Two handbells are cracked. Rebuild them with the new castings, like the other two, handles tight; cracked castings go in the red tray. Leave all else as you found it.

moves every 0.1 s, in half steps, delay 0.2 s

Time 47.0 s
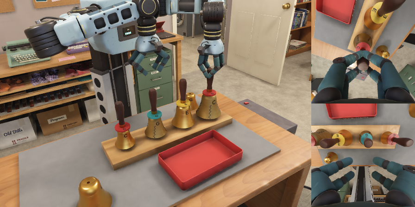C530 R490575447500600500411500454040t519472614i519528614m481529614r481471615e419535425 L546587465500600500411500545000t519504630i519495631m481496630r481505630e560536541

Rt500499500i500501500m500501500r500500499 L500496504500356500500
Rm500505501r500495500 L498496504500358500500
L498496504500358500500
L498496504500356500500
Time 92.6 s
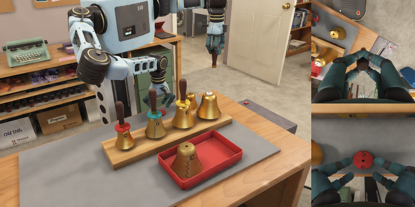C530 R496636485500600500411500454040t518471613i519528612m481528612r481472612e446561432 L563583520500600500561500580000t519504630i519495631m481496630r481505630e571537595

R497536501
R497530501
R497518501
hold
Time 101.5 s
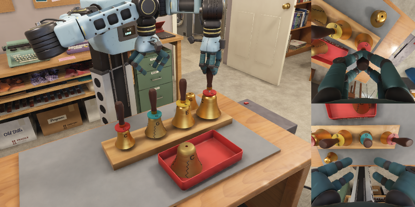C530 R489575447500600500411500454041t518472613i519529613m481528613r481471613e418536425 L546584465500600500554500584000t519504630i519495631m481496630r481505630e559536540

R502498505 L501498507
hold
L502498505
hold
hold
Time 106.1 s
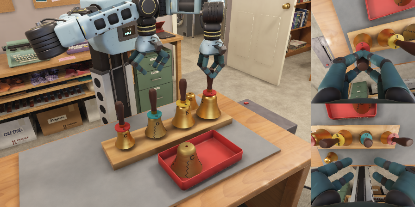C530 R490575447500600500411500454041t519472613i519529613m481528613r481471613e419536425 L547587465500600500400500506000t519504630i519495631m481496630r481505630e560537541

L501500503500642500500
L501500503500642500500
L500502504500644500500
L500502504500644500500
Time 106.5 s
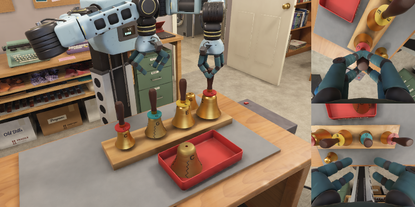C530 R490575447500600500411500454041t519472613i519529613m481528613r481471613e419536425 L547587465500600500429500570000t519504630i519495631m481496630r481505630e560537541

L500502504500634500500
L501500503500596500500
L501500503500552500500
hold
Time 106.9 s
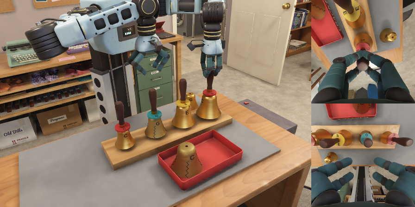C530 R490575447500600500411500454041t519472613i519529613m481528613r481471613e419536425 L547587465500600500496500600000t519504630i519495631m481496630r481505630e560537541

hold
hold
hold
Lt499474481i500538466m500537468r500462467
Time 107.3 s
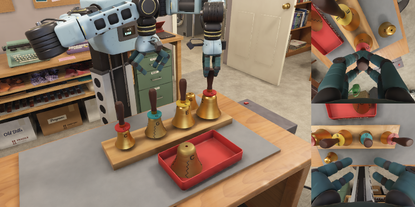C530 R490575447500600500411500454041t519472613i519529613m481528613r481471613e419536425 L547587465500600500505500600000t519504630i519495631m481496630r481505630e560537541

Lt500491493i500520486m500519487r500481487
Lt500512500i500493498m500492499r500508499
Lt500520501i500482500m500481501r500519501
Li500481502
Li500482502m500482503
Li500487502m500487502
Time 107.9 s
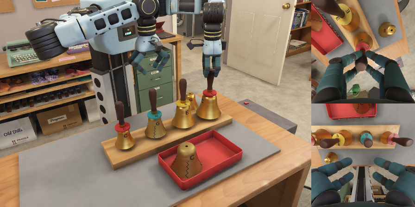C530 R490575447500600500411500454041t519472613i519529613m481528613r481471613e419536425 L547587465500600500505500600021t519520630i519483630m481484630r481517630e560537541

Li500495501m500494501
Li500501500m500499500
Lm500503499
L498500504
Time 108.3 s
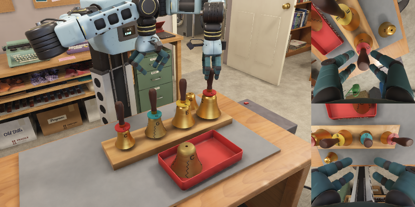C530 R490575447500600500411500454041t519472613i519529613m481528613r481471613e419536425 L547587465500600500505500600034t519524631i519474632m481474631r481524631e560537541

Lm500502500
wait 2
L501486503
L501472503
L501450503
L498438504
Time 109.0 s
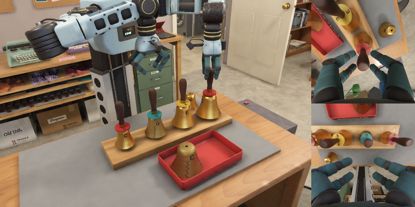C530 R490575447500600500411500454041t519472613i519529613m481528613r481471613e419536425 L547586465500600500505500600032t519524631i519476631m481476631r481524631e560536541

L498440504
L498452504
hold
L499486502
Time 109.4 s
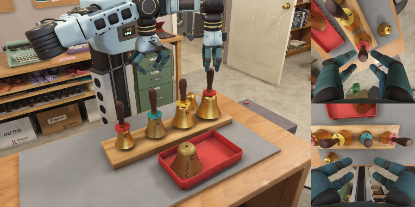C530 R490575447500600500411500454041t519472613i519529613m481528613r481471613e419536425 L547576465500600500505500600032t519524631i519476631m481476631r481524631e559532541

hold
hold
hold
B500499499
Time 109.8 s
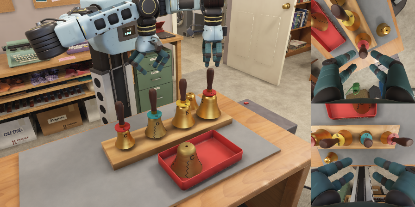C530 R490575447500600500411500454041t519472613i519529613m481528613r481471613e419536425 L547575465500600500505500600032t519524631i519476631m481476631r481524631e559531540

B500493491
B501481477
B502467462
B502457449
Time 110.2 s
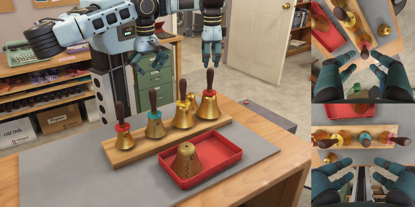C530 R483575443500600499409499458041t519472613i519529613m481528613r481471613e413536423 L541575458499600499510501600032t519524631i519476631m481476631r481524631e556531534

B501450440
B500447437
B501448439
B501454445
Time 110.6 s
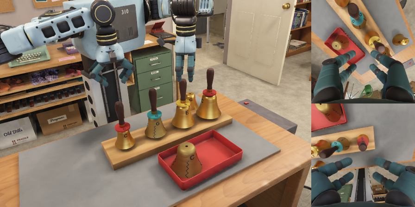C530 R446575421500600500403501476041t519472613i519529613m481528613r481471613e377536416 L505575425500600500528500596032t519524631i519476631m481476631r481524631e538531501

R504498507 B501463455
B501474469
B501487485
hold
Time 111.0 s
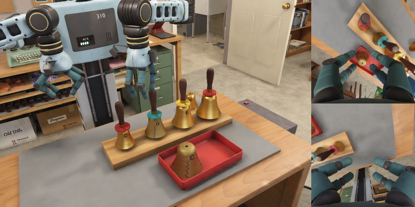C530 R421575412501600500401501487041t519472613i519529613m481528613r481471613e348536415 L481575410500600500539500592032t519524631i519476631m481476631r481524631e519531477

hold
hold
hold
hold
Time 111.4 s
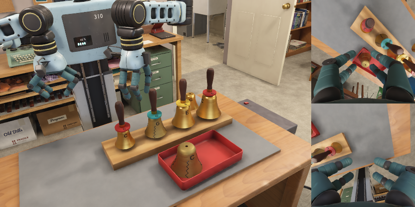C530 R422575412500600500401500488041t519472613i519529613m481528613r481471613e347536415 L482575410499600500539501592032t519524631i519476631m481476631r481524631e519531476

hold
hold
hold
Rt500499501i500501501m500501501
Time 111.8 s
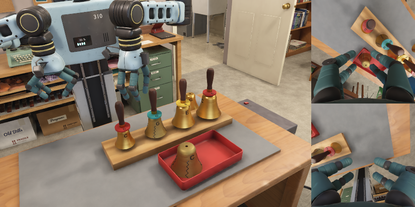C530 R420575412500600500401500488041t519472613i519529613m481528613r481471613e346536415 L480575409500600500539500592032t519524631i519476631m481476631r481524631e518531475

Rt500493507i500507507m500507507r500493507
Rt500481516i500519516m500520516r500481516
Rt500469516i500531517m500531517r500469517
Rt500470511i500527513m500527513r500473513
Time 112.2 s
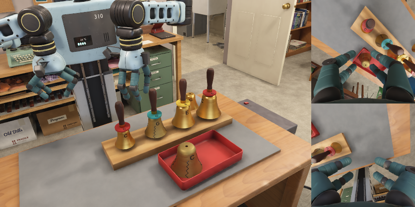C530 R421575412500600500401500488054t518464620i519535619m481535619r481465619e346536415 L481575409500600500539500592032t519524631i519476631m481476631r481524631e518531475

hold
Ri500511501m500511501r500488501
hold
hold
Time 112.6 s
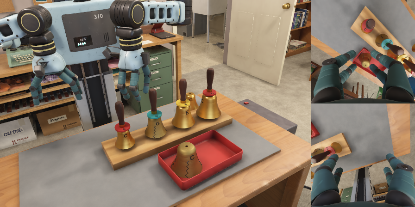C530 R421575412500600500401500488111t518435631i519562632m481562632r481438632e346536415 L481575409500600500539500592032t519524631i519476631m481476631r481524631e518531475

Lt500501501m500499500
Lt500508503i500492502m500492502r500508503
Lt500522504i500478504m500477504r500523504
Lt499533501i500465501m500465501r500536501
Lt499533498i500465498m500465498r500536498
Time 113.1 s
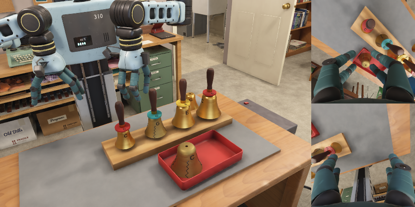C530 R421575412500600500401500488112t518434631i519566631m481566631r481433631e346536415 L481575409500600500539500592039t519528633i519473632m481473632r481527632e518531475

Lt500523496i500475496m500475496
hold
hold
hold
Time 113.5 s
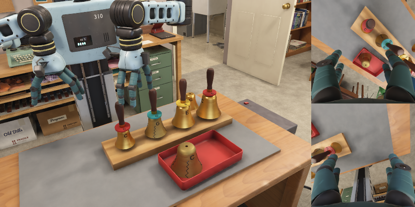C530 R421575412500600500401500488112t518434631i519566631m481566631r481433631e346536415 L481575409500600500539500592110t519564632i519438632m481437632r481563632e518531475

R513500508500514500500t500508500i500492500m500492500r500509500 L510498514500488500500t500491500i500508500m500508500r500492499
R530500514500532500500t500512500i500488500m500488500r500513500 L522498527500474500500t500487500i500512500m500512500r500488500
R555500522500560502500 L542498546500452500500t500488500i500512500m500512500
R576500531500584502500t500510499i500490499m500490499r500511499 L559498565500432500500t500489500i500511500m500511500r500489500
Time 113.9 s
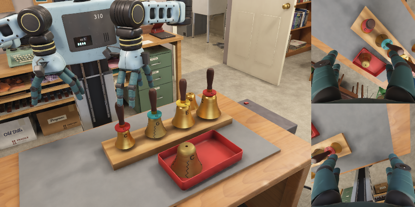C530 R422575412500600500400500495103t518441632i519560632m481560632r481440632e348536415 L482575411500600500534500594102t519559631i519440631m481440632r481560632e520531477

R596500538500604500500t500511500i500490500m500490500r500511500 L577498586500410500500t500488497i500511499m500511499r500490499
R607502544498618500500t500511500i500489500m500489500r500512500 L589498600502396500500t500488493i500511495m500511497r500490498
R613502546498626500500t500512500i500489500m500488500r500512500 L596498609502386500500t500486486i500512490m500511491r500489492
R615502547498628500500t500511500i500489500m500489500r500512500 L597498611502382502500t500485484i500517483m500515485r500486486
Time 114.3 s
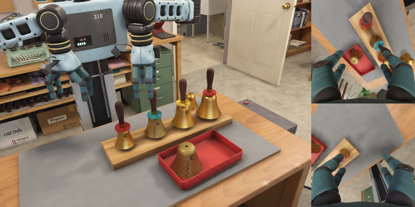C530 R437576417499600500412499547078t518454631i519548631m481548631r481453631e363536410 L493574423500600499488501599074t519544629i519454630m481453631r481547631e532532488

R615502547498630498500t500511500i500489500m500489500r500512500e617484502 L597498611502380500500t500495492i500514485m500515484r500484483
R613502544500630498500t500512500i500489500m500489500r500512500e612484510 L597498611502380500500t500494494i500505493m500505493r500495492
R613504544500630498500t500512500i500488500m500488500r500512500 L597498613502380500500i500504495m500505494r500496494
R613502544500630498500t500512500i500488500m500488500r500512500 L595498613502380500500t500497499i500502500m500501500r500500501
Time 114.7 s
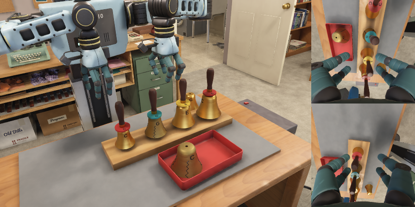C530 R454576424499600500459500591056t518466631i519538632m481537631r481464631e383533410 L508574438500600499434501575047t518532616i519469616m481468617r481533618e544533508

R613504544498630500500t500506500i500488500m500488500r500505500 L595498611502380500500t500494498i500510496m500509497r500491498
R611502544498628500500t500504500i500494500m500494500r500506500 L594498608502382500500t500498499i500503499m500502499r500497499
R603504541498622498500i500498499m500498499r500502499 L587500599502392500500t500495497i500507497m500508497r500491496
R594504538498614498500t500506498i500494498m500494498r500508498 L576502588502404500500t500502500i500497500m500498498r500501497
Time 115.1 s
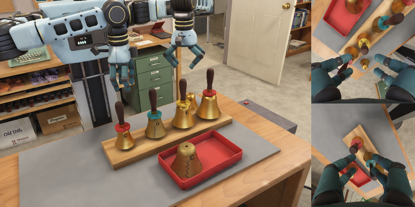C530 R476577431498600500541501591030t518478631i519524632m481523632r481475631e403531415 L527574459500600499400500507035t519526613i519475613m481473615r481528616e548534531

R573508529498596498500t500501500i500497500m500498500r500502500 L559504569502424500500
R550512519498576498500i500498500 L539506550502446500500
R527510510498548498500r500499501 L520504529502468500500
Lt500501500
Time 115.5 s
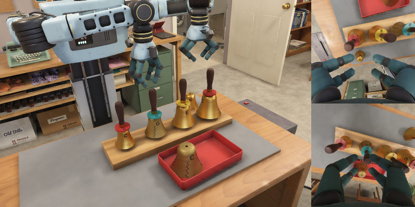C530 R489578436498600500582501557023t518481631i519520631m481520631r481480630e416531423 L537575470499600499407499463038t519527613i519473613m481473613r481528613e547535546

Li500499500
R498500500500502498500
hold
hold
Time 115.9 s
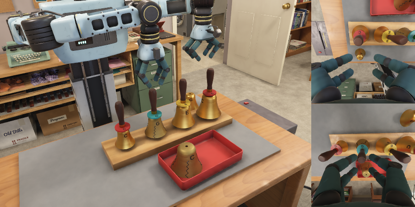C530 R492579437499600500590501544025t518480631i519521631m481521631r481479631e417531424 L539575473499600500411499454041t519528613i519472613m481472613r481529613e547535548

R496498501
hold
L494496499
hold
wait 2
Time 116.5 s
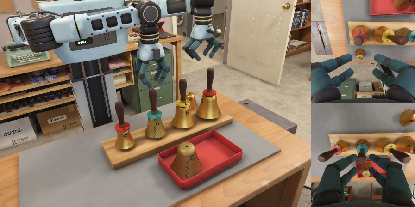C530 R492579437500600500590500544025t518480631i519521631m481521631r481479631e417531424 L539575473499600500411499454041t519529613i519472613m481472613r481529613e547535547

hold
R496510499500498500500t500502499i500498499m500497499r500502499
R494524497500496500500t500505498i500493498m500492498r500508498
R493542495500492500500t500502500i500498500m500497500r500502500
R493552495500490498500t500504499i500495499m500494498r500506498
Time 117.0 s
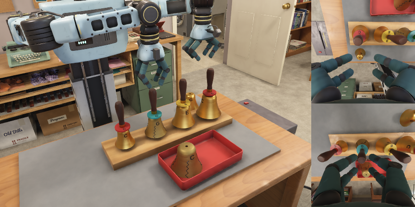C530 R492581437499600500589501545019t518482630i519518630m481517630r481482630e417532423 L539575473499600500411499454041t519529613i519472613m481472613r481529613e547535547

R494552497500492498500t500500501i500500501m500500501r500500501
R496542499500494500500t500502499i500497499m500496499r500504499
R498528502500496500500t500498501i500502501m500502501r500498501
Rt500502499i500496499m500496499r500503499
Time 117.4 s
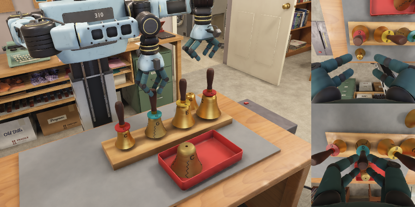C530 R491589436500600500587500549016t518484630i519516630m481515630r481484630e416536423 L539575473499600500411499454041t519529613i519472613m481472613r481529613e547535547

Rt500498501i500502501m500502501r500498501
Rt500502499i500497499m500496499r500504499
Rt500499501i500502501m500503501r500498501
hold
Rm500503501
R496498499
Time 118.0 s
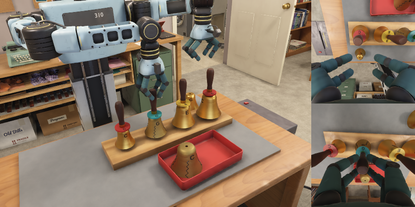C530 R491591436500600500587500550016t518483631i519516630m481515631r481485630e416536423 L539575473499600500411499454041t519529613i519472613m481472613r481529613e547535547

R494498499
hold
hold
hold
hold
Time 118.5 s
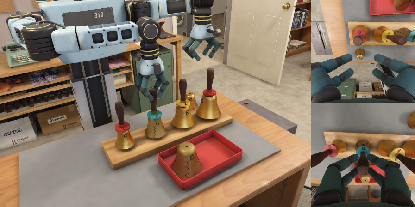C530 R491591436500600500587500550017t518483631i519517631m481516631r481483631e416536422 L539575473499600500411499454041t519529613i519472613m481472613r481529613e547535547

R496498499500498500500t500505500i500495500m500495500r500505500
hold
R496498499500496500500t500505500m500495500
Rt500505500i500495500m500495500r500505500
R498500502500496500500t500505500i500495500m500495500r500505500
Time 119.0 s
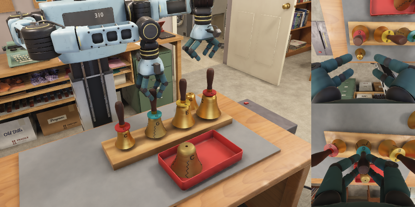C530 R491591436500600500586500551009t518487631i519513631m481512631r481487631e416536422 L539575473499600500411499454041t519529613i519472613m481472613r481529613e547535547

R498500502500488500500t500505500i500495500m500495500
R498500502500452498500t500506500i500495500m500494500r500505500
R496498501500408498500t500506497i500491496m500491496r500509496
R496498501500378498500t500519489i500472483m500472482r500528483
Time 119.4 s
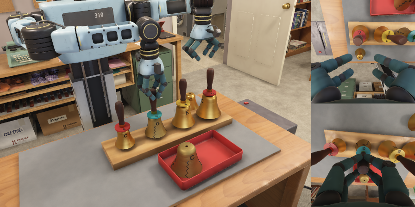C530 R491591436500600500581500559000t519492632i519509631m481508632r481491631e416536422 L539575473499600500411499454041t519529613i519472613m481472613r481529613e547535547

R498498502500364500500t500529479i500458465m500459465r500541466
R498498502500360500500t500531477i500457460m500457460r500543461
R498496502500358500500
R496496501500358498500i500458461m500459461
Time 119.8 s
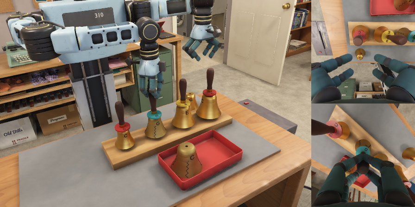C530 R491591436500600500520500598000t520496629i519506630m481504630r481495630e416536422 L539575472499600500411499454041t519529613i519472613m481472613r481529613e547535547

R496496501500356498500
R496496499500356498500
R498496500500358500500
R498496502500358500500
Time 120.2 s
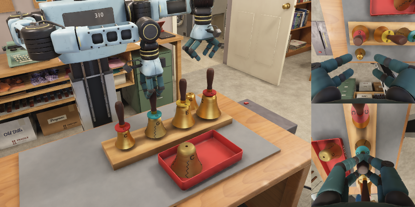C530 R491591436500600500433500574000t520497629i519506630m481504630r481495630e415536422 L539575473499600500411499454041t519529613i519472613m481472613r481529613e547535547

R498496502500358498500
R496496501500356498500
R496496501500358498500
R496496501500358498500
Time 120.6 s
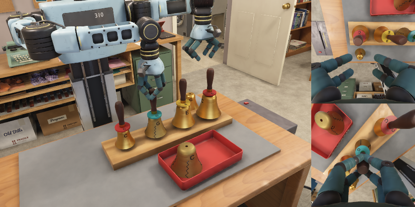C530 R491591436500600500401500512000t520497629i519506630m481504630r481495630e416536422 L539575473499600500411499454041t519529613i519472613m481472613r481529613e547535547

R498496502500358498500
R498496502500356500500
R498496502500356500500
R496496501500358500500
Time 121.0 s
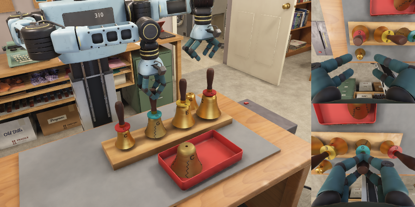C530 R491591436500600500424500435000t520497629i519506630m481504630r481495630e416536422 L539575473499600500411499454041t519529613i519472613m481472613r481529613e547535547

R496496501502358498500
R496496501502358498500
R496496501502358498500
R498496502500358500500
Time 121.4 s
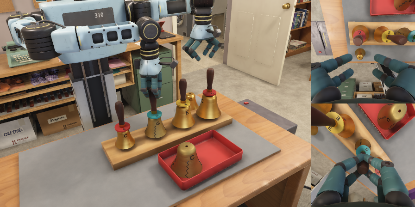C530 R491591436500600500496500400000t520497629i519506630m481504630r481495630e416536422 L539575473499600500411499454041t519529613i519472613m481472613r481529613e547535547

R498498500500358500500
R498500500500356500500
R496500499500356498500
R496498501500358498500
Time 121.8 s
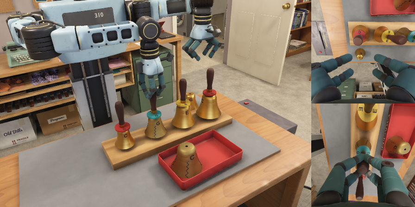C530 R491591436500600500571500429000t520497629i519506630m481504630r481495630e416536422 L539575473499600500411499454041t519529613i519472613m481472613r481529613e547535547

R496498501500366500500
R498496502500404500500
R498492502500446500500
R498488502
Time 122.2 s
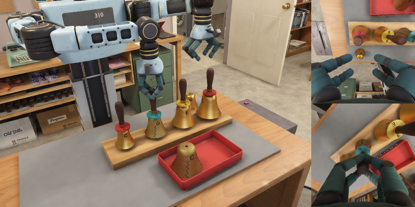C530 R491590436500600500600500497000t520497629i519506630m481504630r481495630e416536422 L539575473499600500411499454041t519529613i519472613m481472613r481529613e547535547

R496484499
hold
R496492499
hold
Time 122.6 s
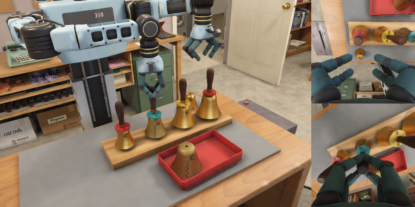C530 R491589436500600500600500507000t520497629i519506630m481504630r481495630e415535422 L539575473499600500411499454041t519529613i519472613m481472613r481529613e547535547

hold
R498498502
hold
R496492501 L490500497
R492480503 L480502487
R473472502500504500500 L463506475
